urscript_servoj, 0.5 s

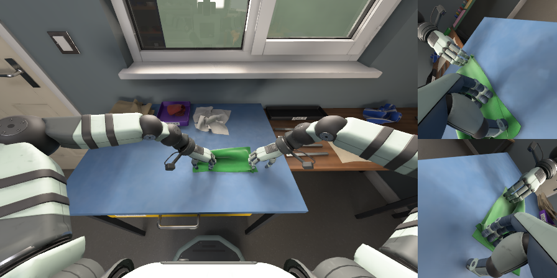R joints 125 60 52 112 44 -35 -118, 418 -207 835, 0 0 -100, 0 100 0, 41, tips 13 13 105, 18 65 105, 3 68 105, -11 66 102. L joints 114 34 66 114 34 -18 -92, 414 22 834, 0 -1 -100, -1 100 -1, 39, tips 13 -14 105, 17 -66 105, 4 -66 105, -11 -66 102. Torso joints 598. Base. Head 0 49. Camera 131 0 1328, 66 0 -75, 0 -100 0
servoj([2.1867, 1.0428, 0.9007, 1.9517, 0.7716, -0.6119, -2.0594]) # right
rq_move(126) # right
set_thumb([0.013, 0.013, 0.105]) # right
set_index([0.018, 0.065, 0.105]) # right
set_middle([0.003, 0.068, 0.105]) # right
set_ring([-0.011, 0.066, 0.102]) # right
servoj([1.9848, 0.6016, 1.1464, 1.9829, 0.5957, -0.3224, -1.5977]) # left
rq_move(131) # left
set_thumb([0.013, -0.014, 0.105]) # left
set_index([0.017, -0.066, 0.105]) # left
set_middle([0.004, -0.066, 0.105]) # left
set_ring([-0.011, -0.066, 0.102]) # left
set_torso([0.598])
set_base([0.000, 0.000, 0.0000])
set_head([0.0007, 0.8493])

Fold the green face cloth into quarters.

servoj([2.2046, 1.0632, 0.8749, 1.9339, 0.7965, -0.6309, -2.1034]) # right
rq_move(131) # right
set_index([0.018, 0.065, 0.106]) # right
set_middle([0.004, 0.065, 0.105]) # right
servoj([1.9817, 0.6023, 1.1444, 1.9827, 0.5954, -0.3216, -1.5999]) # left
rq_move(117) # left
set_thumb([0.013, -0.009, 0.105]) # left
set_index([0.017, -0.065, 0.106]) # left
set_ring([-0.011, -0.065, 0.102]) # left
